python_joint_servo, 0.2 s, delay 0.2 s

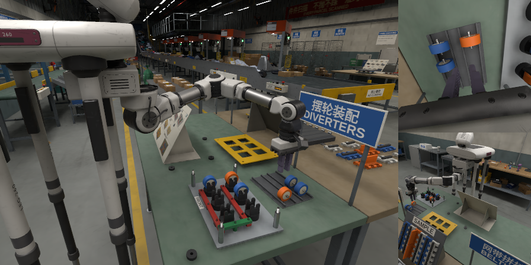R joints -26 103 96 98 78 82 14, 728 -199 110, 0 0 -100, -99 -11 0, 20. Torso joints 681. Base. Camera 217 -794 534, 27 89 -36, 96 -29 -1
arm.servo_j([-0.458, 1.791, 1.684, 1.702, 1.367, 1.435, 0.246])
arm.gripper.move(0.020)
torso.move(0.681)
base.move(0.000, 0.000, 0.000)

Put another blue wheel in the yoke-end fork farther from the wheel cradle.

arm.servo_j([-0.411, 1.736, 1.737, 1.520, 1.398, 1.425, 0.339])
arm.gripper.move(0.063)
